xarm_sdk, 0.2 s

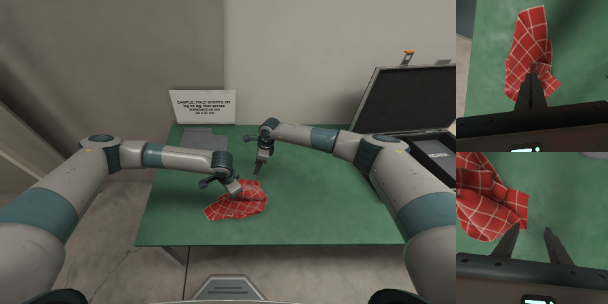R 652 -146 95, 0 8 -100, 98 -22 -2, 56. L 498 -21 115, 11 -16 -98, 84 54 1, 2. Base. Head 0 49. Camera 135 0 808, 66 0 -75, 0 -100 0
right.set_servo_cartesian([652.3, -145.7, 95.4, -179.0, -4.3, 77.4])
right.set_gripper_position(374)
left.set_servo_cartesian([498.0, -20.9, 114.9, 179.6, 11.6, 122.9])
left.set_gripper_position(14)
base.move(0.0, 0.0, 0.0)
head.move(0.0, 48.7)

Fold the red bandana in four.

right.set_servo_cartesian([645.2, -112.9, 89.1, -179.5, -2.1, 72.2])
right.set_gripper_position(401)
left.set_servo_cartesian([475.2, -9.5, 122.7, 179.6, 14.0, 129.7])
left.set_gripper_position(0)
base.move(0.1, -0.2, 0.0)
